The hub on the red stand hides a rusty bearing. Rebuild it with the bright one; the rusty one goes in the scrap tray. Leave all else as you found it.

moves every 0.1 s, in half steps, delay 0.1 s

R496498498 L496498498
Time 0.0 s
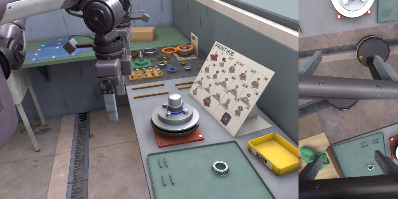C530 R473583388500600500507500600110e432512325 L471593486500600500493500400110e395510493

B501502501
B503507503
B506514506
B509521508
B512528511
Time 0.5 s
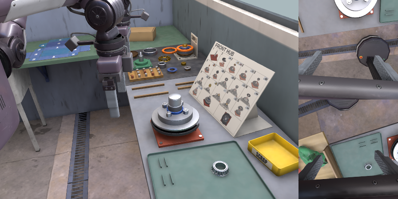C530 R474583393500600500505500600110e434512328 L470592491500600500495500400110e396510496

B514534513
B516538514
B517542515
R489496499 B518547518
B519551520
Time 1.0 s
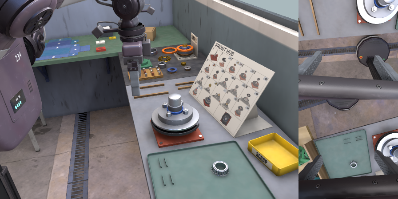C530 R485583423500600500499500600110e449512358 L476593521500600500501500400110e400510523

B521554520
B522555520
B522556522
B522556522
B522555521
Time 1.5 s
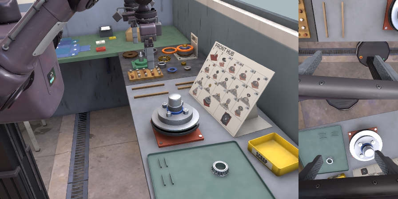C530 R494583461500600499492501600110e461512387 L477593558500600499508499400110e401510549

B521553520
B519550520
B518547518
B517544516
B517540514
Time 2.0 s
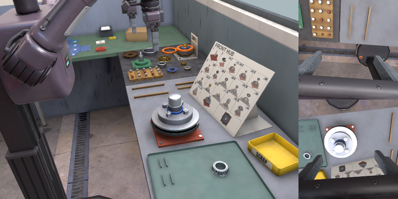C530 R498583495501600500484500599110e474512423 L474592591501600500516500401110e404510579

B515534512
B512529509
B509522509
L497490487 B507516507
B505508503
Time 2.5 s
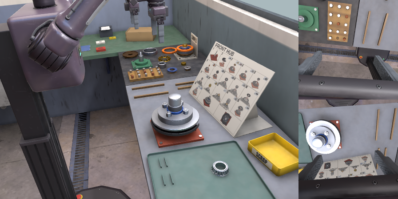C530 R503584520500600499480501598110e481512448 L474593614500600499520499402110e403510600

hold
hold
hold
hold
hold
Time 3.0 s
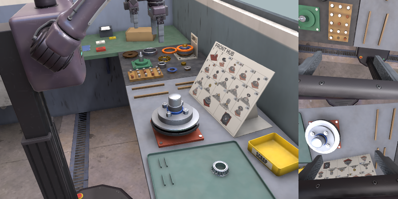C530 R502583519500600500480500598110e481512448 L474592613500600500520500402110e403510600

hold
hold
hold
hold
hold
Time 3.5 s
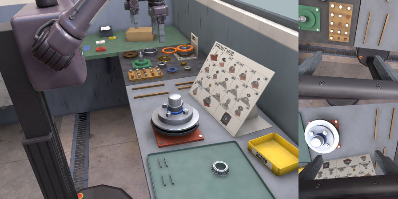C530 R503583520500600500480500598110e481512448 L474593614500600500520500402110e403510601

R505506491500484500464e491490500
R507514486500468500500e484480492
R512522477500448500500e479474485
R514530469500432500500e484480478
R514534462502422501500e493490474 L504498497
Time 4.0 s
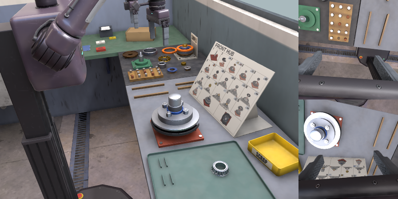C530 R504587516500600499451501587099e479509445 L474593614500600500520500402110e403510601

R514536462502418501500e499496475
R515536461500416500500e503500477
R514536462500414500500
R516536463500416500500
R514536462500416500500
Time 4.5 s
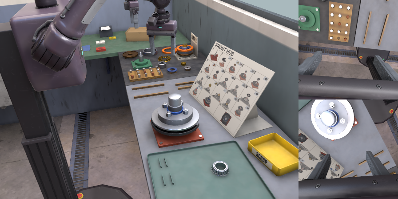C530 R507599505500600500402500518074e479508436 L474593614500600500520500402110e403510601

R514536462500416500500e490490488
R515536461500416500500e488488492
R514536462500414500500e496498487
R514538462500414500500e510512480
R515538461500416500500e521524472
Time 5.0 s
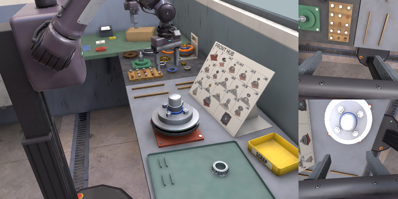C530 R510609495500600500420500441074e479509431 L474593614500600500520500402110e403510601

R515536461500416500500e523530467
R514536462500416500500e524534465
R514536462500416500500e523536467
R514534464500420500500e517530471
R512530468500428500500e514526473
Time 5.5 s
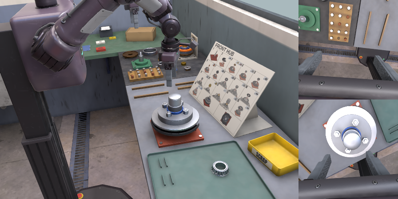C530 R514620484500600500486500401074e486519422 L474593614500600500520500402110e403510601

R510524476500446500500e509518482
R508516484500464500500e505512489
R506506492500482500500e503508495
hold
hold
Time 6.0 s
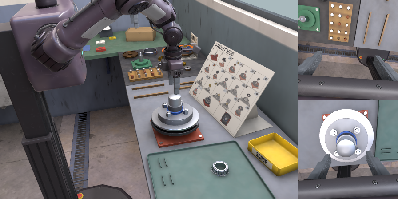C530 R515624481500600500516500401074e488523418 L474593614500600500520500402110e403510601

R503500499500500500500
R503502499
R503516499
R504530502
R505544503
R506550505e520530510
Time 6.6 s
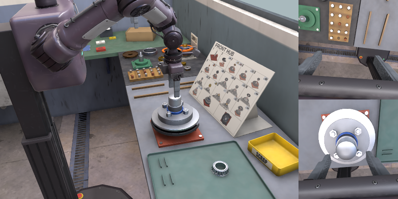C530 R515630481500600500516500401074e490526420 L474593614500600500520500402110e403510601

R504546504e521538504
R505538503501498498500
R503530499
R501522498500500500500
R503512499
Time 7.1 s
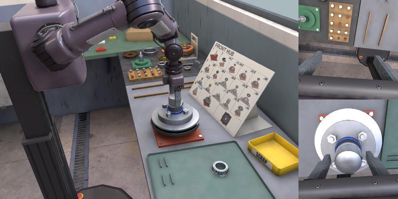C530 R515640482500600500517500401074e494533421 L474593614500600500520500402110e403510601

hold
hold
R501500498500500500466
hold
R504498497
hold
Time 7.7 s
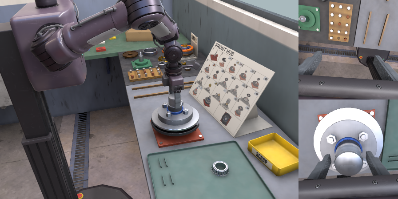C530 R515641483501600500517500401067e494534422 L474593614500600500520500402110e403510601

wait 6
R505498498
hold
hold
R505488498
R505478498
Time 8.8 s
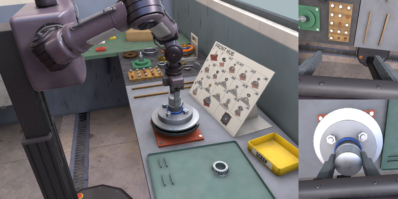C530 R516640482501600500517500401051e494533421 L474593614500600500520500402110e403510601

R505470498
R503470499
R503462499
R504454496
R510460485
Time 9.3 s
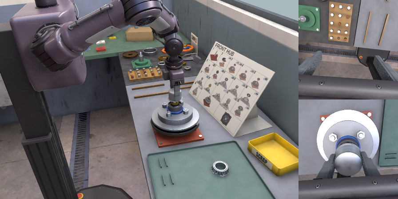C530 R516631482501600500517500401051e491529419 L474593614500600500520500402110e403510601

R520472470
R532490449
R543508432e492516453
R550518420e492524449
R553520413e492528449
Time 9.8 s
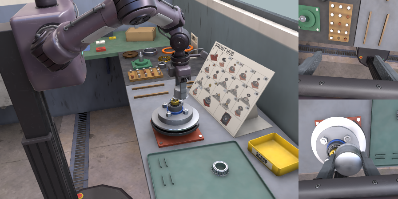C530 R523628470500600500517500401051e489531409 L474593614500600500520500402110e403510601

R554518411e491530451
R554518411e489524459
R556518412e489520465
R556518412e491526469
R554520411
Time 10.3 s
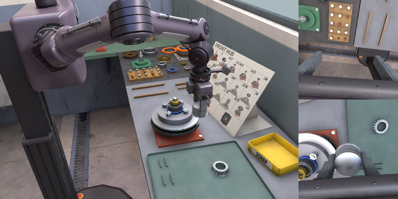C530 R538633445500600500517500401051e487539399 L474593614500600500520500402110e403510601

R556520412
R556518412e497526483
R554518411e503526490
R554520411e504524496
R555522413e511528505
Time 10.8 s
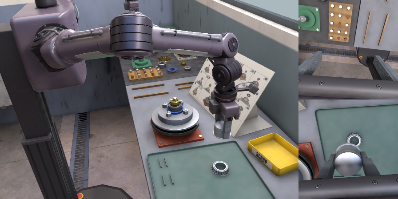C530 R552639421500600500517500401051e488546397 L474593614500600500520500402110e403510601

R551536421e512532511
R546552431e516544517
R533574452e515558519
R521590472e512564515
R512590486
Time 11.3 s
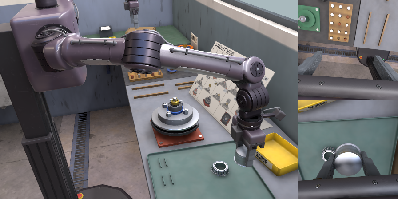C530 R562654403500600500517500401051e494562405 L474593614500600500520500402110e403510601

R505582494
R506560496
R505540498
R505528498
R505522498
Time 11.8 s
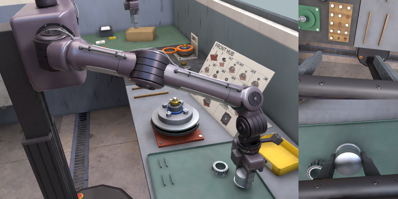C530 R563671403500600500517500401051e495572410 L474593614500600500520500402110e403510601

hold
R505504498
hold
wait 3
R508504497
hold
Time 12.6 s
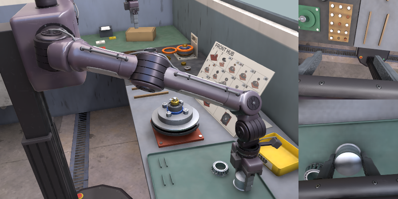C530 R563673402501600500517500401051e496573411 L474593614500600500520500402110e403510601

hold
hold
R506504496502500501521
hold
hold
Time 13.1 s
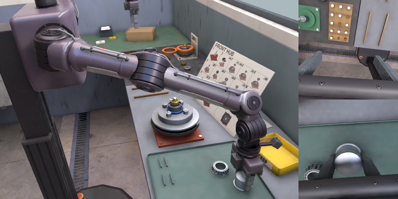C530 R563673402500600501517500401051e496574411 L474593614500600500520500402110e403510601

hold
hold
R506502496
R506492496
R506474496
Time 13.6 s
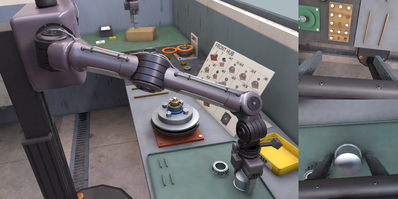C530 R563673402500600501517500401072e496574411 L474593614500600500520500402110e403510601

R506450496
R505426498
R505410498
R504402497
R501398503
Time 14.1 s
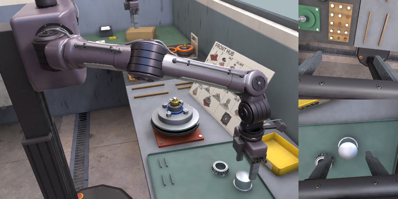C530 R563652402501600500517500401072e494559404 L474593614500600500520500402110e403510601

R497398510
R487410525499500502460
R475428546499500502460
R461452563500500500460
R452476577500500500460e472464468
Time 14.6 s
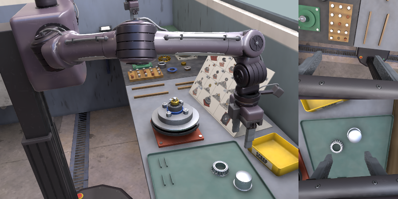C530 R558630410501600500517500401061e490548398 L474593614500600500520500402110e403510601

R449494584501500503469
R447500587501500503500
R447502587e488486489
R448502586e493478501
R447500587e499484506
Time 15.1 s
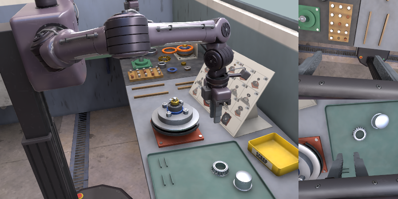C530 R541629437501600500517500401022e485542394 L474593614500600500520500402110e403510601

R445500587e505492512
R445502587e509490518
R448502586e510476530
R448500586e512476538
R445500587e516488539
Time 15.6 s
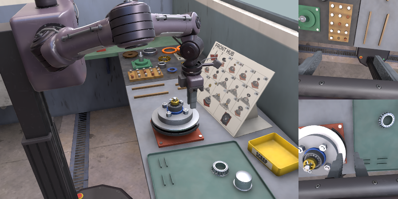C530 R525629461501600500517500401022e489538402 L474593614500600500520500402110e403510601

R450500582e519494543
R453500575e518496545
R462500562e514496539
R474500543
R486500524
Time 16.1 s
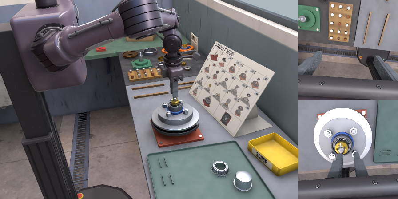C530 R513629480500600500517500401022e493537413 L474593614500600500520500402110e403510601

R495500509
hold
hold
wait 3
R501498498
hold
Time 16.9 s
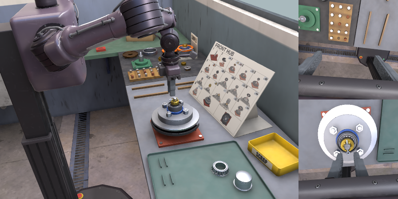C530 R512629482500600500517500401022e493537414 L474593614500600500520500402110e403510601

R503498499
hold
hold
R494508499
R486518497
R490526497
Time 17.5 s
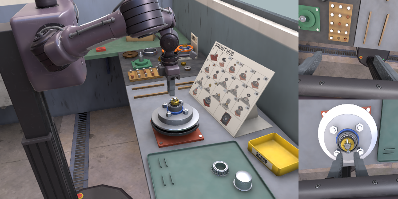C530 R511630482500600500517500401022e494538414 L474593614500600500520500402110e403510601

R499528497
R501526498
R503522499
R503512499
hold
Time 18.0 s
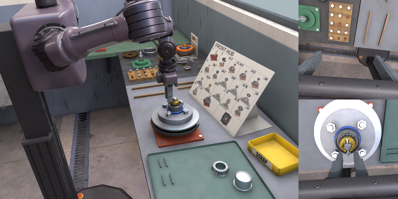C530 R510637482500600500517500401022e495541414 L474593614500600500520500402110e403510601

hold
R504498497500500500485
hold
hold
R503500499
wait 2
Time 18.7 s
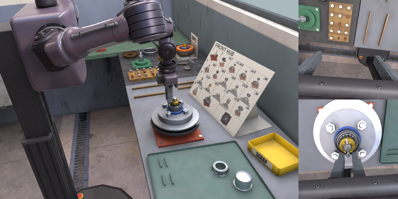C530 R510637482500600500517500401009e495541414 L474593614500600500520500402110e403510601

hold
hold
R503498499500500500497
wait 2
R495498497
R487498495
R474500494
R466500492
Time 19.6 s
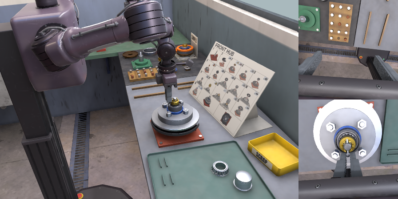C530 R508637481501600500517500401008e495541413 L475593614500600500520500402110e403510601

R464500491
R466496492
R472484493
R486474493e492480494
R501476485e489480486
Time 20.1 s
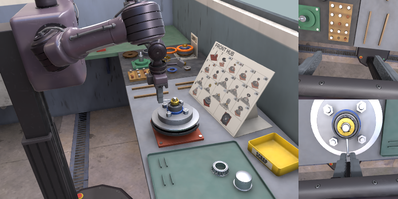C530 R499635480501600500517500401008e493539410 L474593614500600500520500402110e403510601

R515486474e488490478
R533500456e487500469
R549512442e484506461
R559518431e482512455
R566520428e482512460
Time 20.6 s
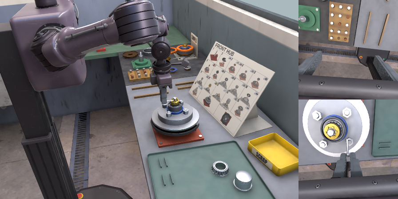C530 R507634469500600500517500401008e489540401 L474593614500600500520500402110e403510601

R567522424e482510464
R567522424e483512467
R566524426e487514473
R566528428e491512482
R559546436e496514489
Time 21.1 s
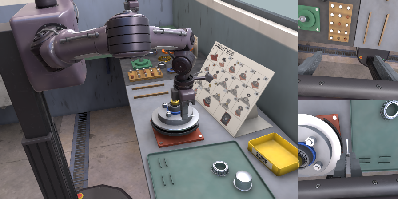C530 R525641449500600500517500401008e485544393 L474593614500600500520500402110e403510601

R547566447e504534493
R531582466e507550495
R517592484
R507588495
R503574499
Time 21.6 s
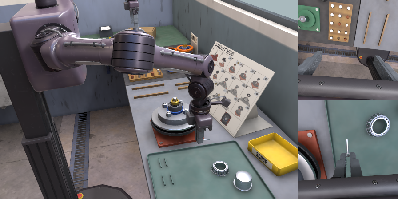C530 R534662439500600500517500401008e489556395 L474593614500600500520500402110e403510601

R502554501
R503536499
R503526499
R503520499502500501514
R501510498
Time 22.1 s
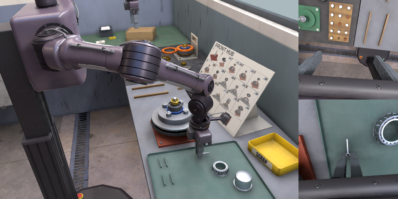C530 R533674439500600500517500401008e491562398 L474593614500600500520500402110e403510601

R503502499
hold
hold
hold
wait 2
R504482497
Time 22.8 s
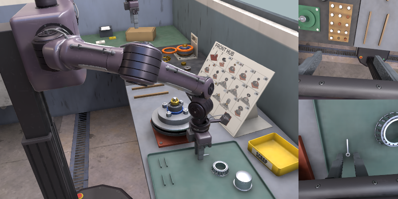C530 R533675439500600501517501401022e491562398 L474593614500600500520500402110e403510601

R504462497
R503438499
R501422498
R503408499
R503402499
